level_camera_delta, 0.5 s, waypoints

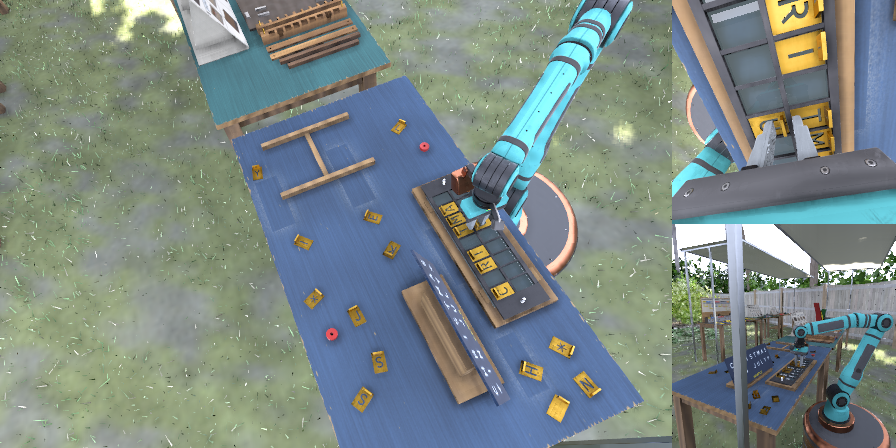R 286 1026 556, 0 100 0, -93 0 -37, 24. Base. Camera 1918, -9 87 49, 99 10 0

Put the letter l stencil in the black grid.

R490466524500497500500 B500500500
